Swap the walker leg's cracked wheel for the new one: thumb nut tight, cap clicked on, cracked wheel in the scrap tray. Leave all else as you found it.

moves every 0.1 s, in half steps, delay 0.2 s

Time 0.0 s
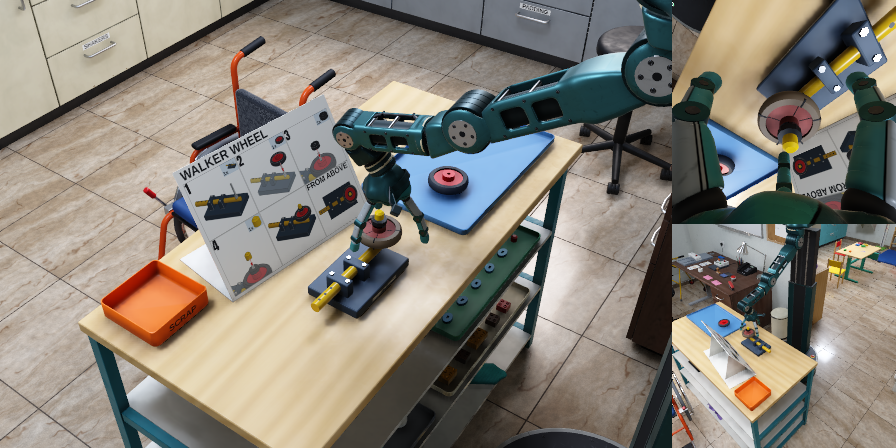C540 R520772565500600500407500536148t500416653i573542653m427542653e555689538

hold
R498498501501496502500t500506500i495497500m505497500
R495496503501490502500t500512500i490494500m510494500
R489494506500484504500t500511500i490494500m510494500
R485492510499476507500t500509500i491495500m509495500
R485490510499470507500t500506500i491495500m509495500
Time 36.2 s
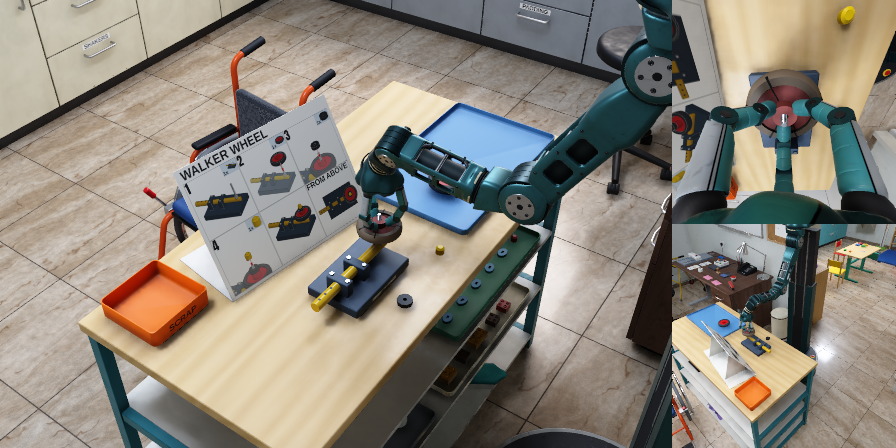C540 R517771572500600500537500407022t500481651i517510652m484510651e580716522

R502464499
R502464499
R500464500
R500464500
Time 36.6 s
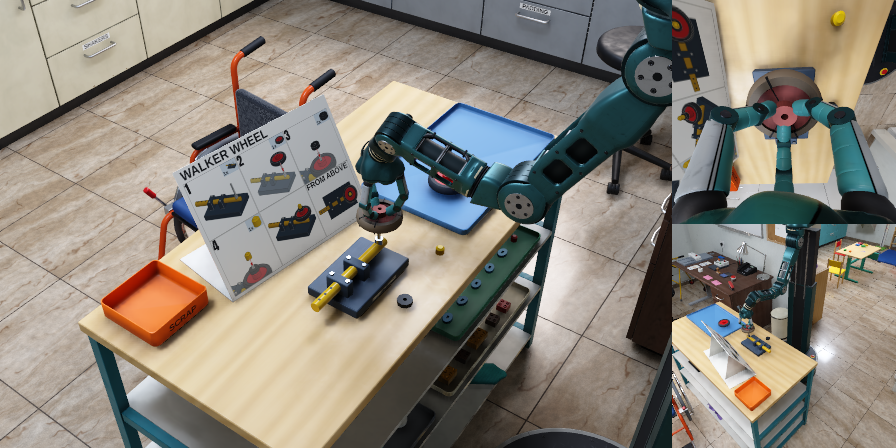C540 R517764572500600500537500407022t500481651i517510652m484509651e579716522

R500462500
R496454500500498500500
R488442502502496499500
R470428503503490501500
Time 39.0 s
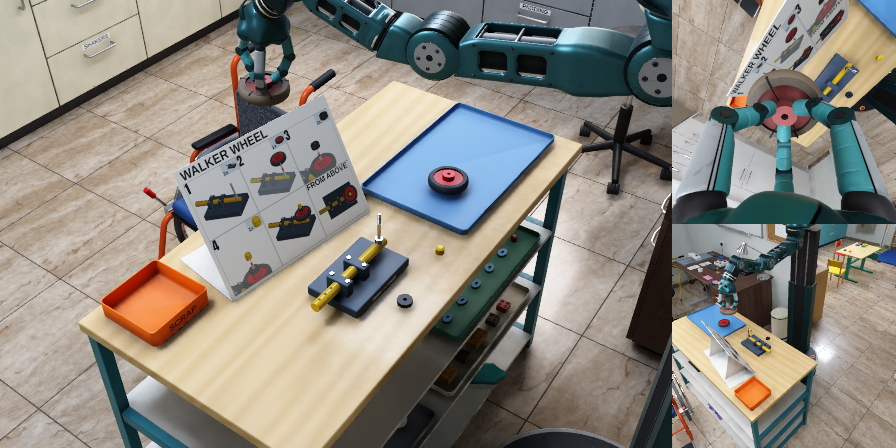C540 R461689579491599506581511443022t500481651i517510652m484510651e538652537

Ri470481477m529484480
R500500500i470481477m529484480
Ri470481476m529484480
Ri470481476m529484480
Ri470480476m529484480
Ri470481477m529484480
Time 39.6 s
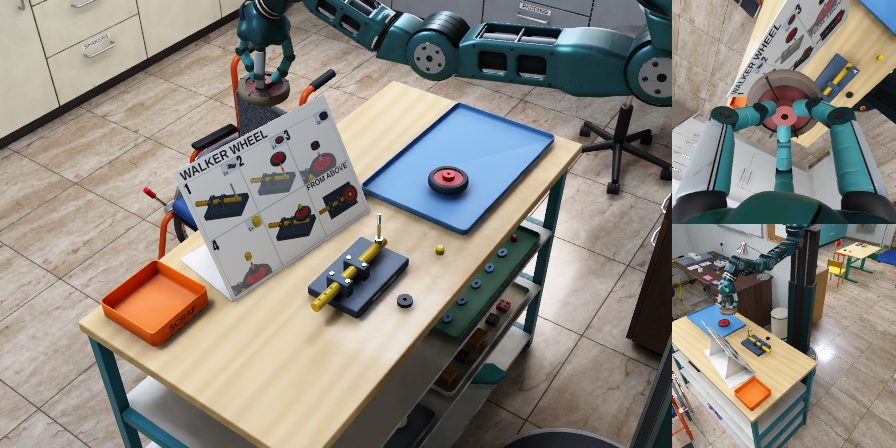C540 R461690579491599506581511443022t500481651i517510652m484510651e538652538

Ri470481477m529484480
Ri470480477m529484480 B500500502
Ri470480477m529484480 B500500507
R499500498i470480477m529484480 B499500514
R499500498i470480477m529484480 B499500522
R500498496i470480477m529484480 B499500530
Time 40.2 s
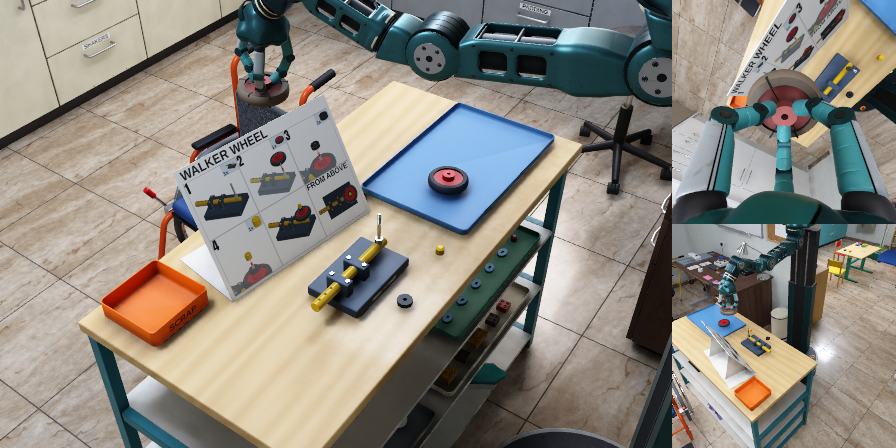C540 R461690578491599506582511443022t500481651i517510652m484510651e538652537

Ri470480477m529484480 B498500537
Ri470480477m529484480 B497500544
R501498497i470480476m529484480 B497500550
R501498497i470480476m529484480 B498500556
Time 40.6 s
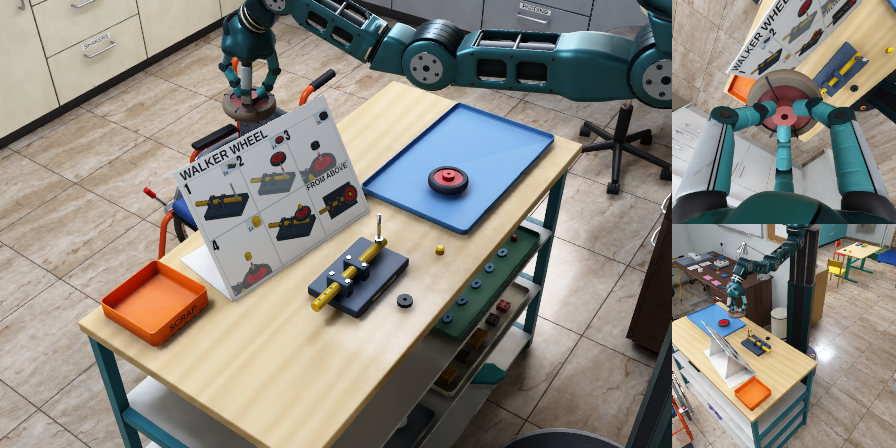C540 R455690562490599505586511451022t500481651i517510652m484510651e535652528

Ri470480476m529484480 B497500561
Ri470480476m529484480 B497500566
R501498497i470480476m529484480 B497500571
R501498497i470480476m529484480 B496500575
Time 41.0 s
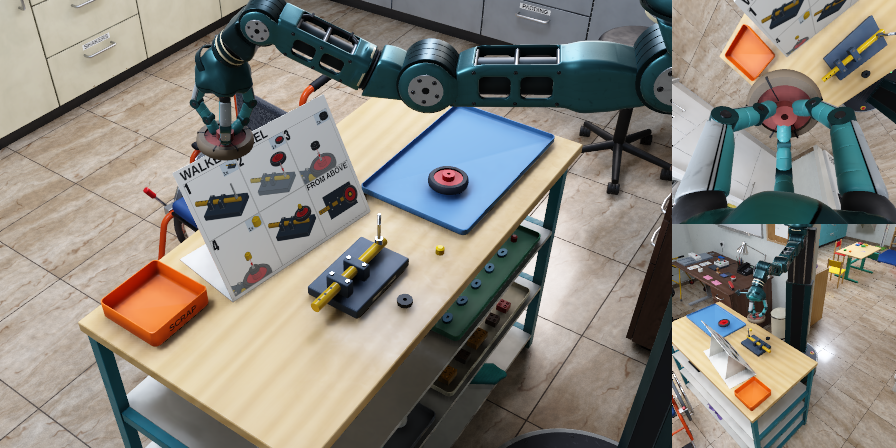C540 R447690531490599504593511466022t500481651i517510652m484510651e532652511

Ri470480476m529484480 B496500578
Rt501523487i470480476m529484480 B496500580
R502498499500498500500t501523487i470480476m529484480 B496500582
Rt501523487i470480476m529484480 B496500583
